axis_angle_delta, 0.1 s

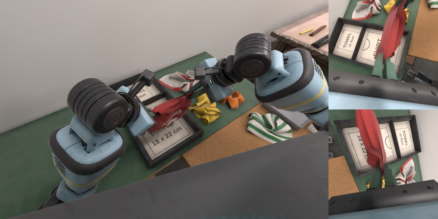R 439 -197 1039, 39 38 -84, 85 20 48, 8. L 396 -46 1040, 42 -42 -80, -89 -38 -27, 6. Base. Head -15 52. Camera 130 -20 1398, 59 -16 -79, -26 -97 0

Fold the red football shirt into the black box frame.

right position: -0.7 -0.1 -0.8; rotation: -0.42 0.90 0.14 0.9; gripper: 0.4
left position: -0.6 -0.1 -0.8; rotation: -0.36 0.85 -0.37 1.3; gripper: 0.7
base: 0.0 0.0 0.0
